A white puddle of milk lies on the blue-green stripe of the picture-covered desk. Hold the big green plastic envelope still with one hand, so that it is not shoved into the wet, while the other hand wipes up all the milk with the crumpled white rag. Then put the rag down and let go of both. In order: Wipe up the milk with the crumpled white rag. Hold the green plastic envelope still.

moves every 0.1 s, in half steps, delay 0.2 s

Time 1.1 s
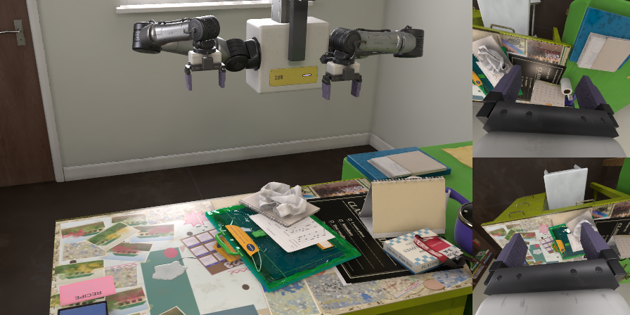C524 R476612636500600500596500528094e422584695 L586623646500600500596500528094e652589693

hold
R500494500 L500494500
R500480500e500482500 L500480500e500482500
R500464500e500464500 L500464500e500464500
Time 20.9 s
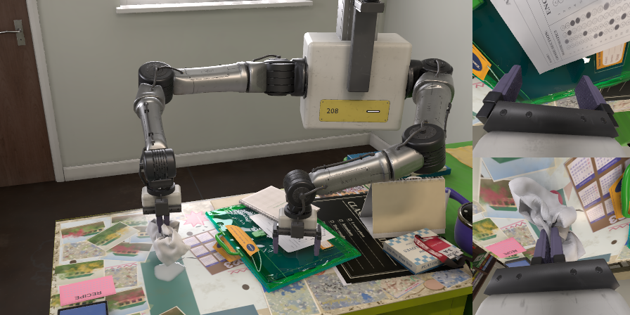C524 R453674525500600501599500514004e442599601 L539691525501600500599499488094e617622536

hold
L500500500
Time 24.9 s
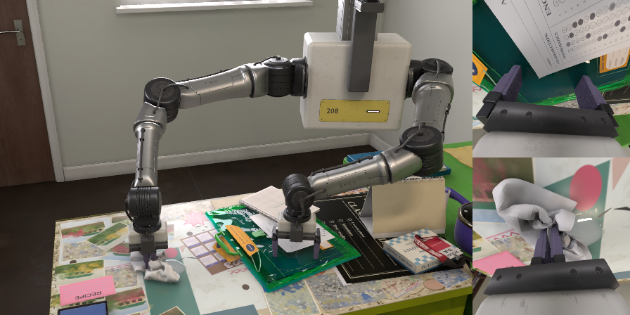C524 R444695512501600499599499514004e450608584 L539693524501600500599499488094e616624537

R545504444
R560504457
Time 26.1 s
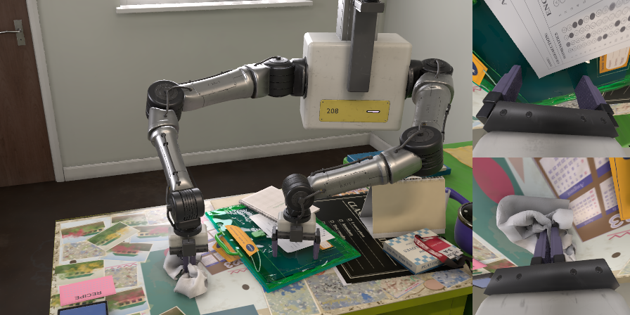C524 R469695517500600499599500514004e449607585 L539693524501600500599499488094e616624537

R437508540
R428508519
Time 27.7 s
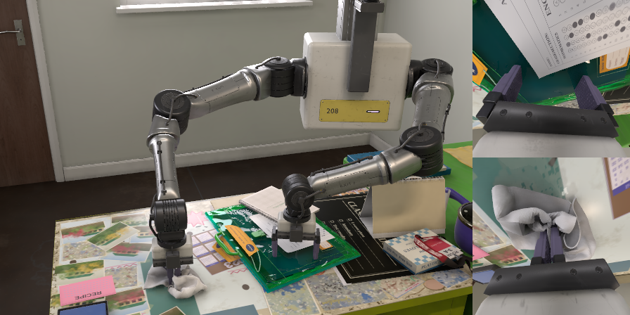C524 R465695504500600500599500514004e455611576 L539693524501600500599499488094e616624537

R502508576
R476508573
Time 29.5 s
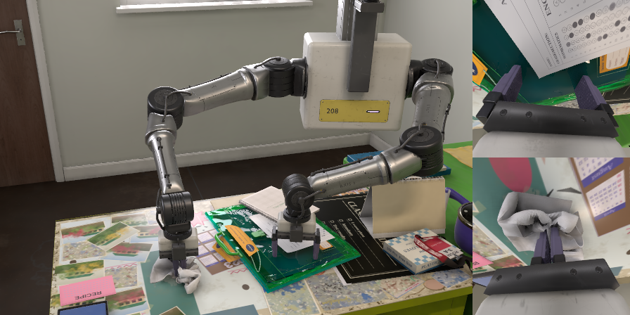C524 R464696513500600499599500514004e449612585 L539693524501600500599499488094e616624537

R440508517
R442508482
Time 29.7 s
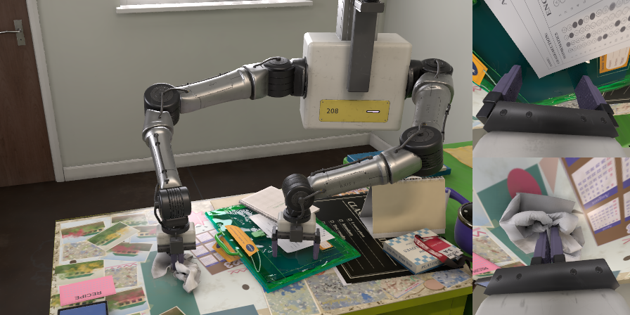C524 R459696518501600500599499514004e447611590 L539693524501600500599499488094e616624537

R463508458
R496506447
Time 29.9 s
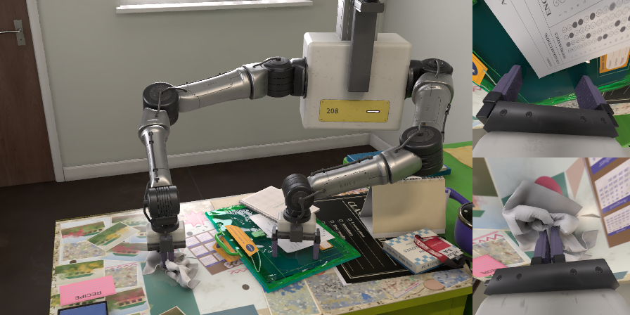C524 R453696516501600500599499514004e447612589 L539693524501600500599499488094e616624537

R527506453
R547506473
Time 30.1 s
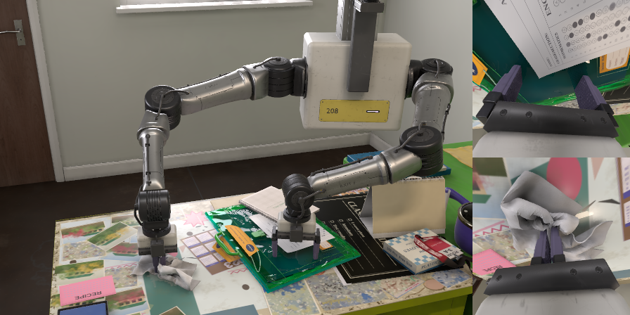C524 R451696510501600500599499514004e450613584 L539693524501600500599499488094e616624537

R554506500
R548506528
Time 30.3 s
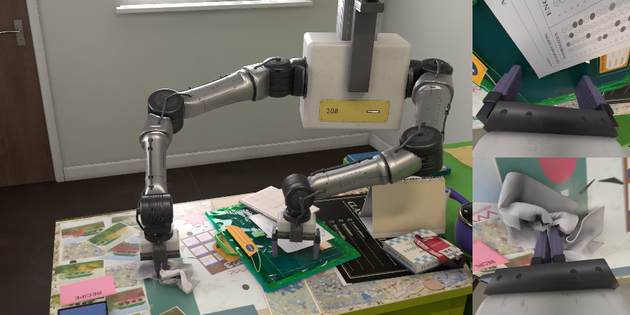C524 R456696507500600500599500514004e452614580 L539693524501600500599499488094e616624537

R528506544
R502506550
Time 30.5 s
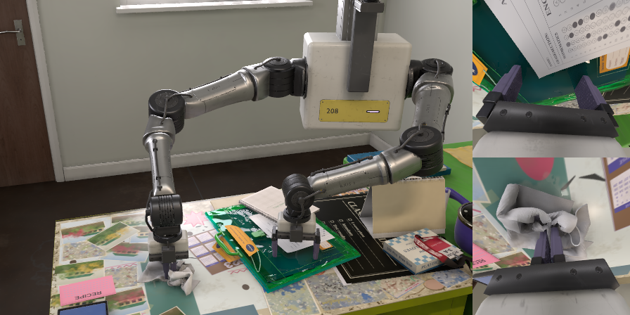C524 R461696509500600500599500514004e451614582 L539693524501600500599499488094e616624537

R481508543
R470508527
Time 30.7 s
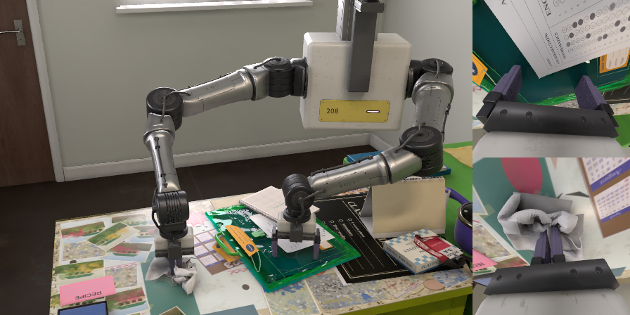C524 R461696513500600500599500514004e449613586 L539693524501600500599499488094e616624537

R472508512
R483508508
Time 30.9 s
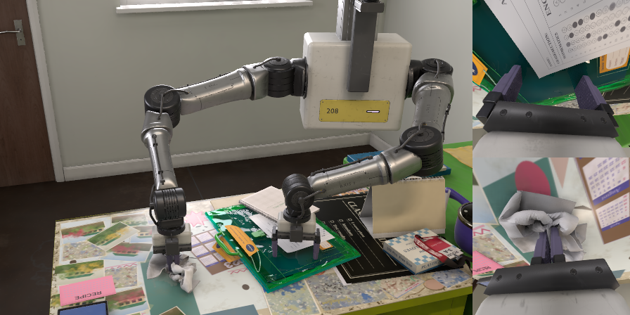C524 R458696515501600500599499514004e448613588 L539693524501600500599499488094e616624537

hold
hold
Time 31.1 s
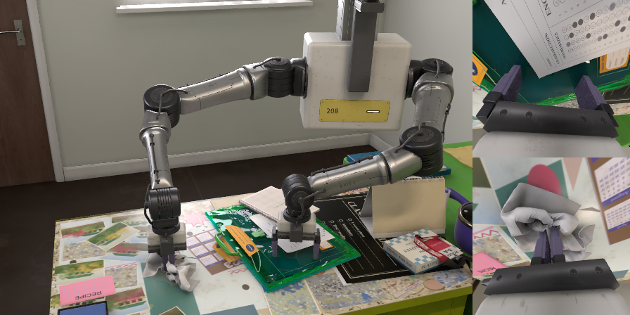C524 R456696516501600500599499514004e448613589 L539693524501600500599499488094e616624537

hold
hold
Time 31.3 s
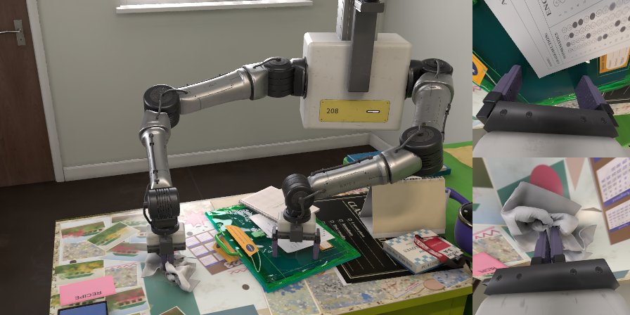C524 R456696516501600500599499514004e447613589 L539693524501600500599499488094e616624537

R501490504
R501474507
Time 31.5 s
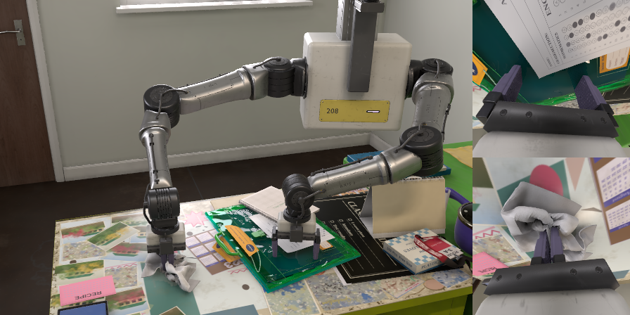C524 R456696516501600500599499514004e447613589 L539693524501600500599499488094e616624537

R501450507
R499430506 L502512503
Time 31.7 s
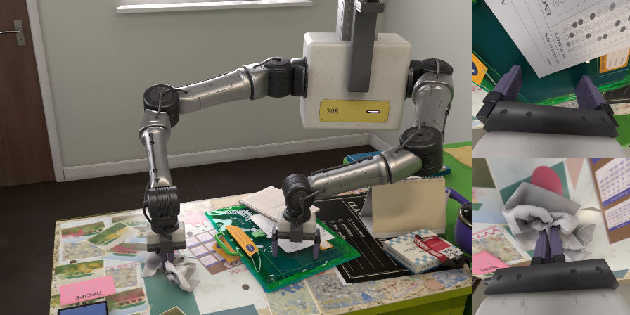C524 R456693516500600500599500514004e447612590 L539693524501600500599499488094e616624537

R497418505
R493416513501500502500
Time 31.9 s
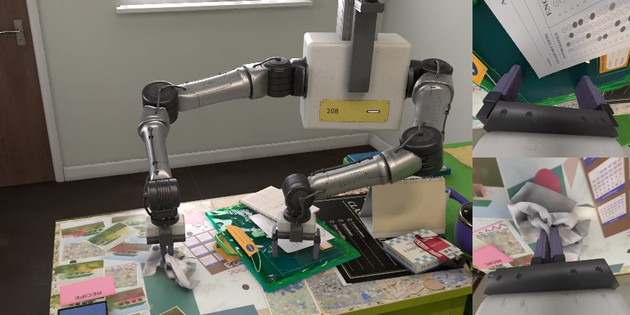C524 R456686517500600500599500514004e446609592 L539693524501600500599499488094e616624537

R479426532
R466442550
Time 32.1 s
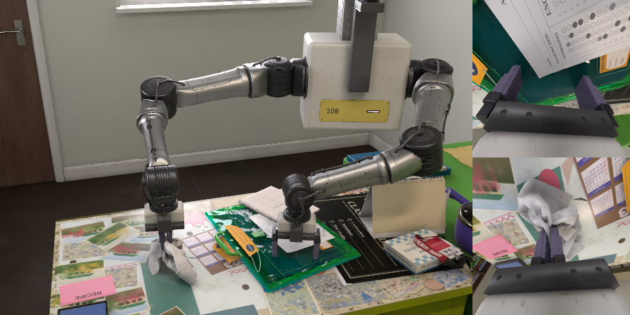C524 R455676518500600500599500514004e444606595 L539693524501600500599499488094e616624537

R453466566
R445486575
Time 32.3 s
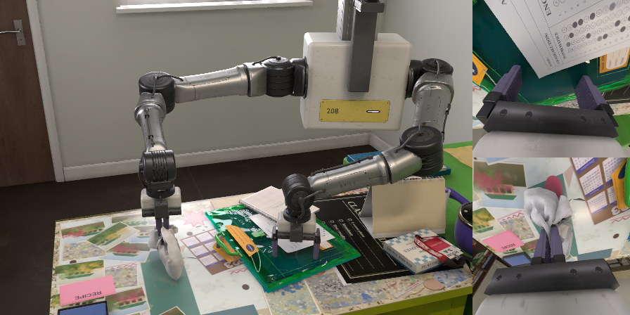C524 R451670523499600500599501514004e442604602 L539693524501600500599499488094e616624537

R444502581
R444508581
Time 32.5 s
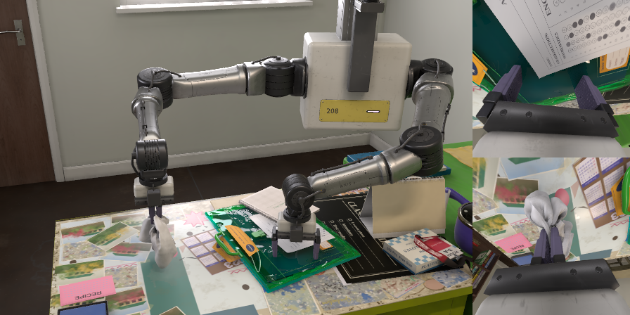C524 R446667530499600500599501514004e440604610 L539693524501600500599499488094e616624537

R446510574
R451508567500502500500
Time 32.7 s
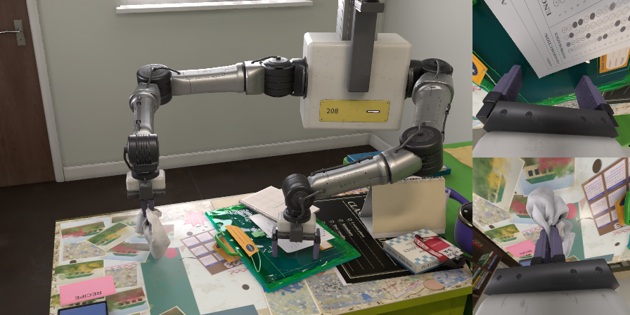C524 R439668539500600500599500514004e439603619 L539693524501600500599499488094e616624537

R464506552
R476504537
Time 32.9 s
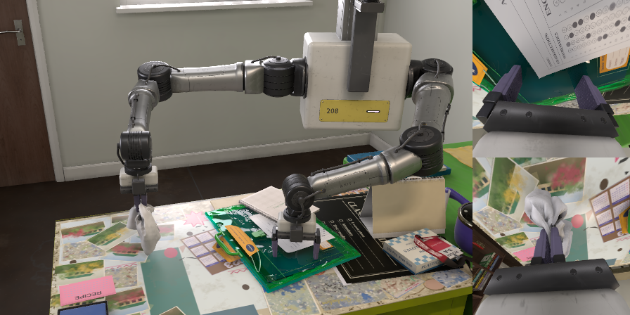C524 R434669546500600500599500513004e438603625 L539693524501600500599499488094e616624537

R488504517
hold
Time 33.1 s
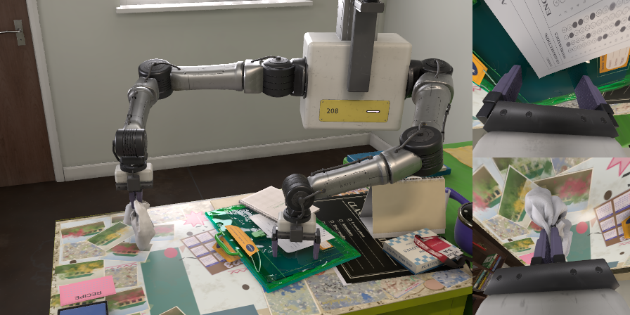C524 R431669550500600500599500513004e438603629 L539693524501600500599499488094e616624537

R501500502
hold
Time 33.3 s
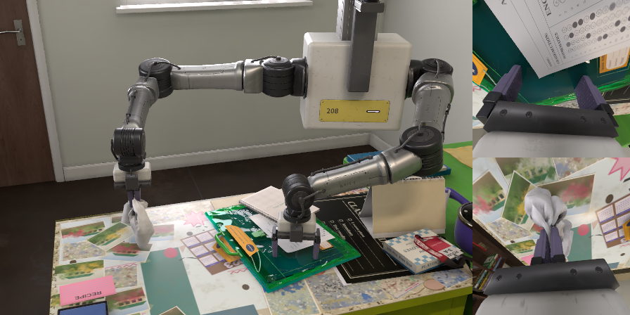C524 R431670551500600500599500513004e438603629 L539693524501600500599499488094e616624537

hold
hold
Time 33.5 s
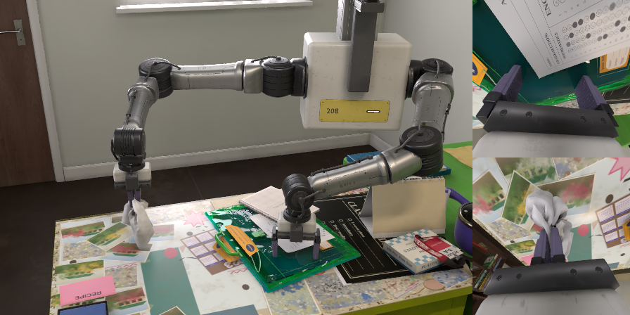C524 R431670551499600500599501513004e438603630 L539693524501600500599499488094e616624537

hold
hold
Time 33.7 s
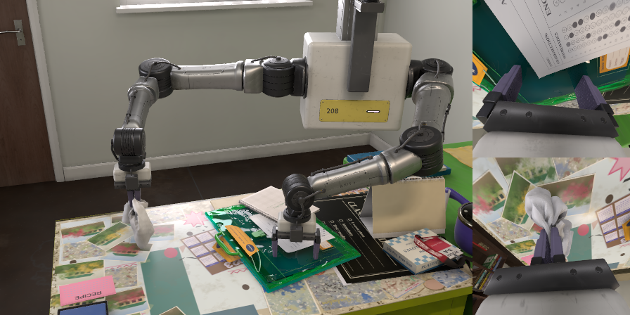C524 R431669551499600500599500513004e438603630 L539693524501600500599499488094e616624537

hold
hold
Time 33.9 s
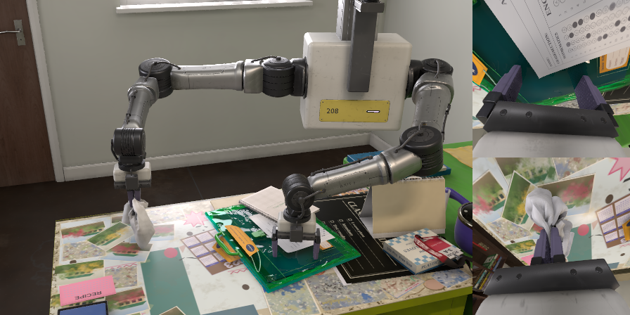C524 R431669551500600500599500513004e438603630 L539693524501600500599499488094e616624537

hold
hold
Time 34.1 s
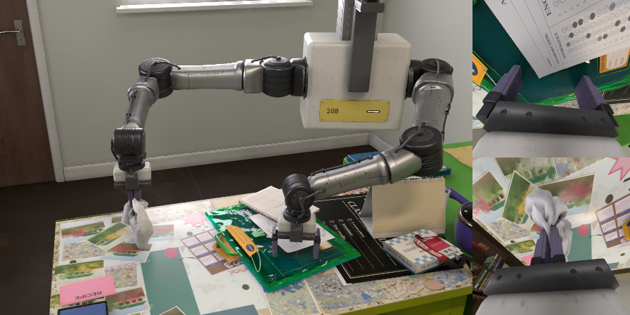C524 R431669551499600500599500513004e438603630 L539693524501600500599499488094e616624537

hold
hold
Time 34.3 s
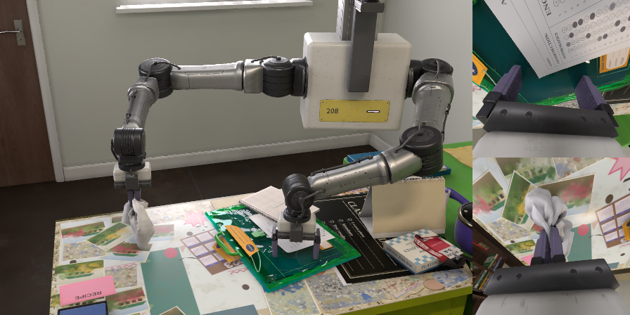C524 R431669551500600500599500513004e438603630 L539693524501600500599499488094e616624537

hold
hold
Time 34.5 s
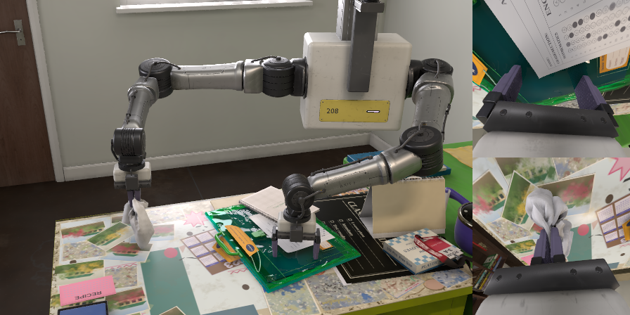C524 R431669551500600500599500513004e438603630 L539693524501600500599499488094e616624537

hold
hold
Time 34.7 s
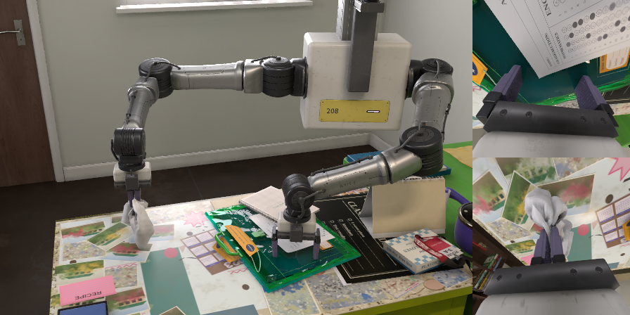C524 R431669551500600500599500513004e438603630 L539693524501600500599499488094e616624537

hold
hold
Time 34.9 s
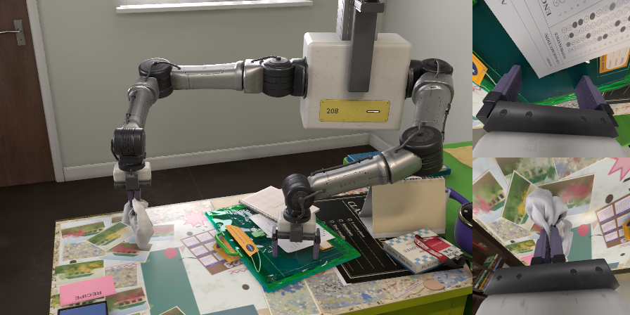C524 R431669551500600500599500513004e438603630 L539693524501600500599499488094e616624537

hold
hold
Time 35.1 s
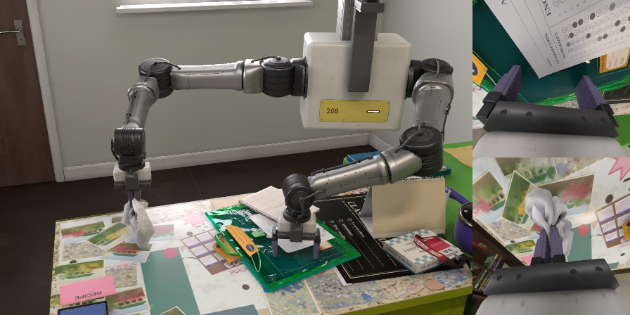C524 R431669551500600500599500513004e438603630 L539693524501600500599499488094e616624537

hold
R501520502
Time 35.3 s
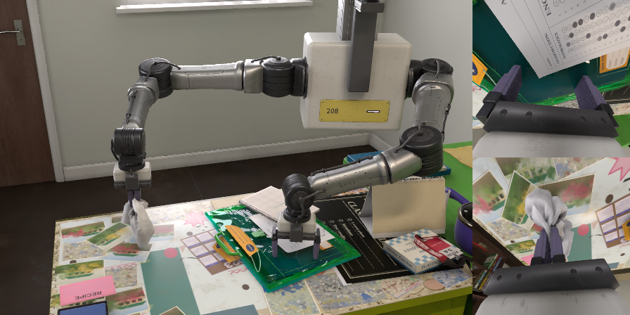C524 R431669551500600500599500513004e438603630 L539693524501600500599499488094e616624537

R500540500
R500562500
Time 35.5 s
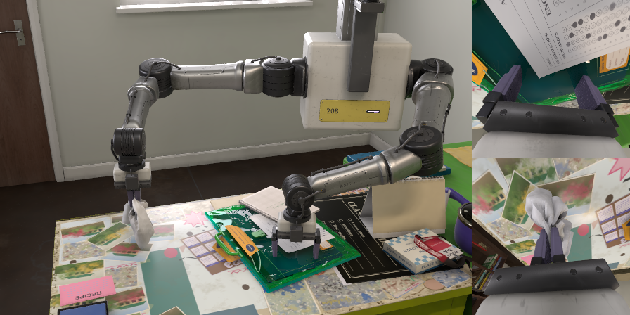C524 R431671551500600500599500513004e438603629 L539693524501600500599499488094e616624537

R500574500500498500500
R502568499
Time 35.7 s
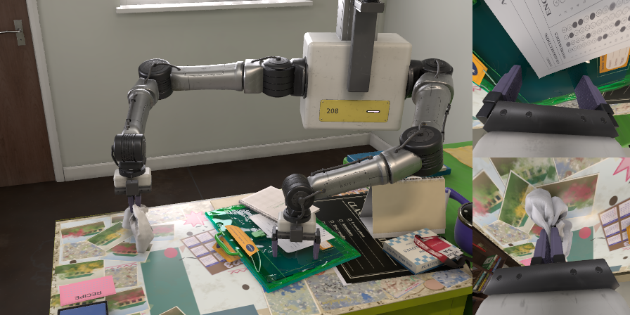C524 R430677550500600500599500513004e438603627 L539693524501600500599499488094e616624537

R501556502
R501546502
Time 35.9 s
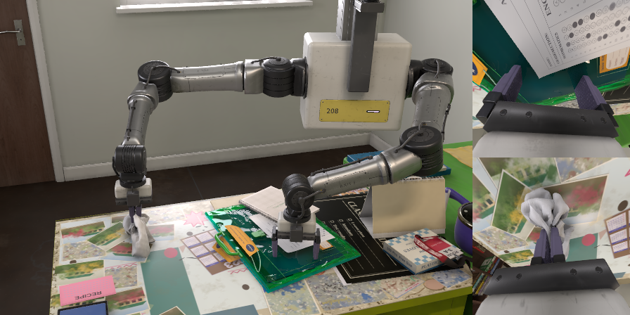C524 R431685550500600500599500514004e438605624 L539693524501600500599499488094e616624537

R500540503
R500524503
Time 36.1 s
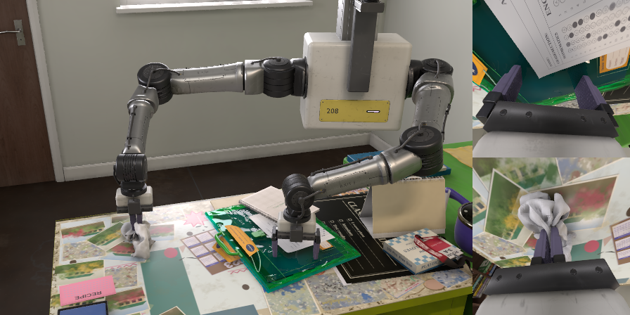C524 R431690550500600500599500514004e438606622 L539693524501600500599499488094e616624537

hold
hold
